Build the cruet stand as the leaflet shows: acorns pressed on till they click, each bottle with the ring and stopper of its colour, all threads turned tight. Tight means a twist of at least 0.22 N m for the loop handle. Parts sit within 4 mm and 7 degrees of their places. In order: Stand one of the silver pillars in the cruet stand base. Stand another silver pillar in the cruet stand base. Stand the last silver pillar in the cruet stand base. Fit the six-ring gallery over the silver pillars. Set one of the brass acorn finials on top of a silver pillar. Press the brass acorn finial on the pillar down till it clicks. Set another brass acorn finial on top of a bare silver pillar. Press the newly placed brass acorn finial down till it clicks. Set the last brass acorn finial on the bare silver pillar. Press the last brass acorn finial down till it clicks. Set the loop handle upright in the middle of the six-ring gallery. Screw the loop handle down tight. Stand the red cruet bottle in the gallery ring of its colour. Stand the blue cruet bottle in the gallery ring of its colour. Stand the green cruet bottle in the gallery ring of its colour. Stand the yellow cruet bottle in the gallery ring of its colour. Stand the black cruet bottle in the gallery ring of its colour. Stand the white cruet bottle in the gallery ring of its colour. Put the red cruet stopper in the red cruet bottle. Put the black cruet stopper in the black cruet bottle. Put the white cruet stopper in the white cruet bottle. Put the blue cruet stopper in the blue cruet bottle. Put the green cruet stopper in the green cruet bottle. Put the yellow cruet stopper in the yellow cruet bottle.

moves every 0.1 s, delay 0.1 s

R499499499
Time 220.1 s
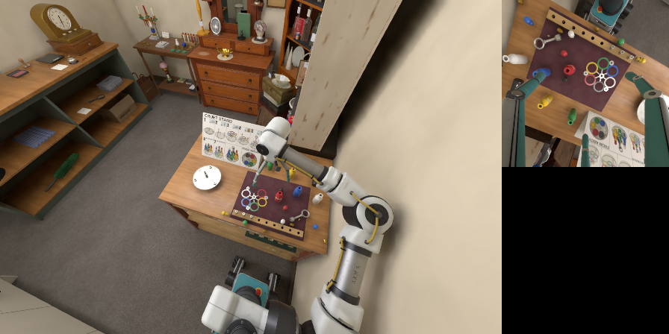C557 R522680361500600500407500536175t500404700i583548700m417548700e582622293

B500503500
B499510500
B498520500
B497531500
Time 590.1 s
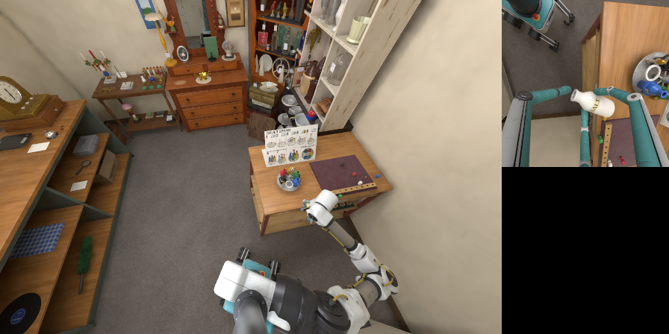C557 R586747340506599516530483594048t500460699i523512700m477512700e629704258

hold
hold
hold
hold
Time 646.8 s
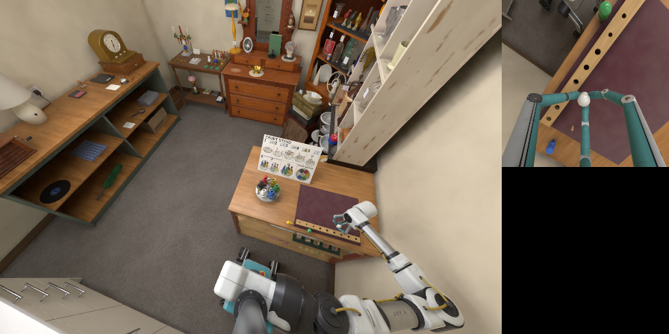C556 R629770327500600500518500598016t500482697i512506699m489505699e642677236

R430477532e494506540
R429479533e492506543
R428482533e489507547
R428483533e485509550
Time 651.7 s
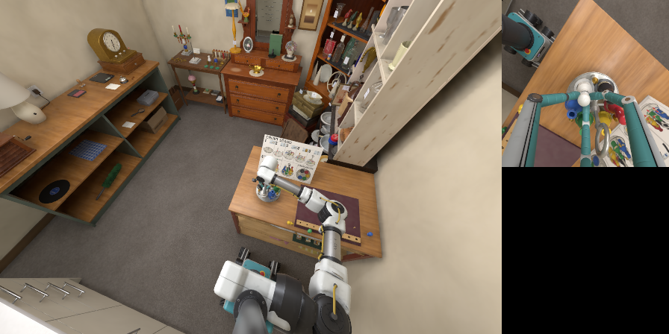C556 R522757378499600501518500598015t500482697i511508698m492506698e588686313

R499520499e499506498
R499518499t500528489i464477480m536478480
hold
R498517498
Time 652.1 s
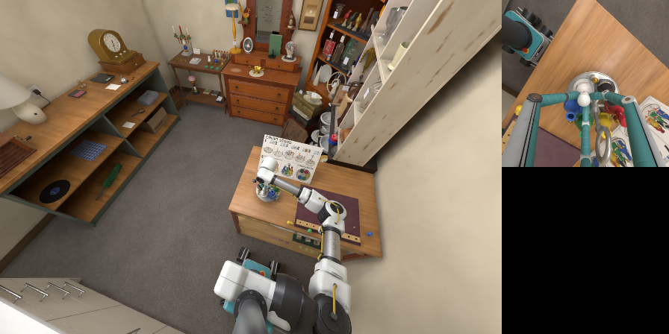C556 R523759380499600502518499598014t500481697i510507698m493505696e588687315

hold
hold
R498508499t500515495i481488492m518489493
R499501500t500501500i500500501m500500501
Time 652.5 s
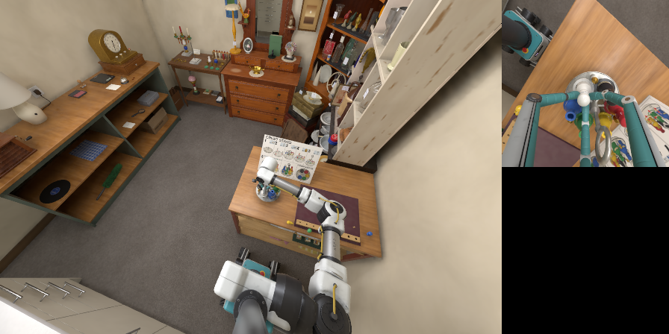C556 R522759380499600501518499598014t500480697i511507698m493504696e587687315

R499499500t500499500i501500500m499500500
R499497499t500499500i501500500m499501500
R499487499t500499500i502500500m499501500
R500474498t500499500i502501500m499501500
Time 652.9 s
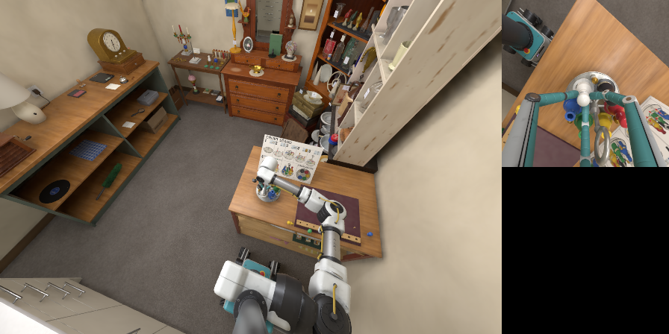C557 R523758378499600500518500598019t500478698i513508698m491506697e588686313

R506458496
R515450492
R533453485t500499500i503501500m496502501e534477488
R550461479500499500500t500499501i505502501m492504502
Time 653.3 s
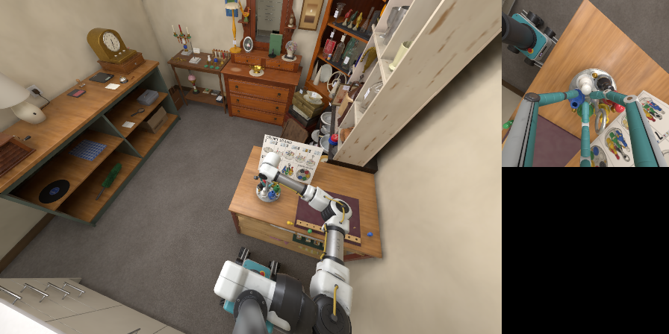C557 R528744376499600501518499598022t500477698i514509698m489507697e594680312

R565476473i505502501m491505502
R572487470499499500500t500500501i504502500
R575495468499499500500i502501500m497502501
R575498468
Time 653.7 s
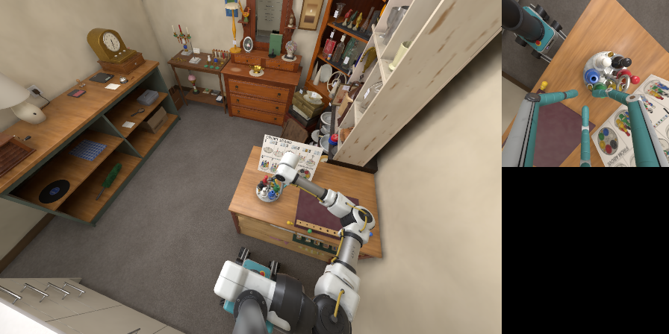C557 R550738367499600501517499599033t500476699i520512699m481511699e612677299

R575499468499499499500e549496448
R574499469499499499500m499500500e545493447
R574499469e541492445
R574499469e537493443
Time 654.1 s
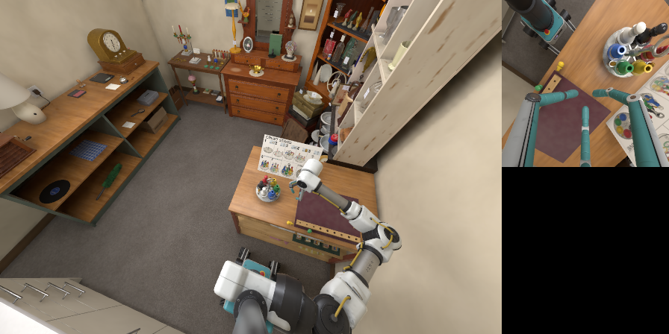C557 R575738357499600500516500599034t500476699i520512699m479512699e628675282

R575499468500499499500e533493442
R575499468500498499500e529493442
R575500468e525491443
R575500469
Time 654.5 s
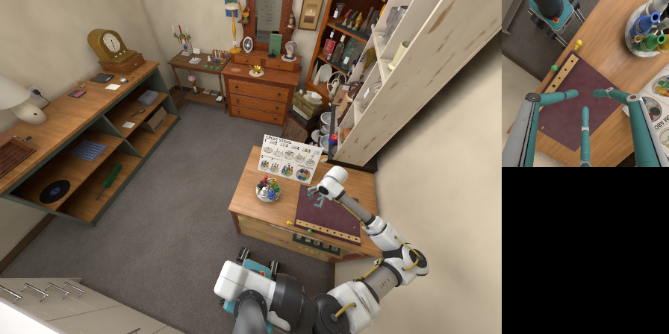C557 R601738347499600501514499599034t500476699i520512699m479512699e638673263

R575500469499499500500
R575501469
R575503469500499499500
R575505469500499499500
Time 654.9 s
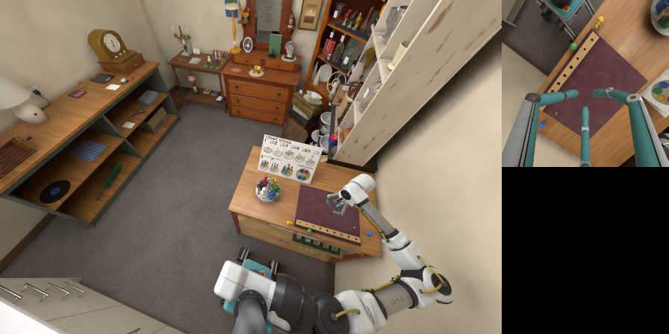C556 R626739337499600500513500599034t500476699i520512699m479512699e643670247

R574507468
R574510468500499499500
R573513469500499499500e503494473
R573517470
